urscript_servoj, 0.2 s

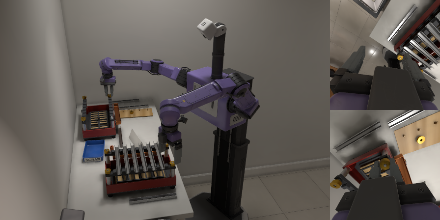R joints 122 95 68 81 -51 -124 159, 394 -643 1036, 0 0 -100, -77 64 0, 25. L joints 141 18 17 64 5 -97 36, 601 301 1162, 0 0 -100, 0 -100 0, 94. Torso joints 782. Base. Camera 1298 1228 1975, -52 -72 -46, -81 59 -1
servoj([2.1360, 1.6526, 1.1870, 1.4155, -0.8922, -2.1590, 2.7835]) # right
rq_move(186) # right
servoj([2.4589, 0.3130, 0.2958, 1.1144, 0.0869, -1.6999, 0.6325]) # left
rq_move(0) # left
set_torso([0.782])
set_base([0.000, 0.000, 0.0000])

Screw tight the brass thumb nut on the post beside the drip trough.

servoj([2.1426, 1.6524, 1.1803, 1.4145, -0.8920, -2.1592, 2.6262]) # right
rq_move(146) # right
set_base([0.000, 0.000, 0.0004])
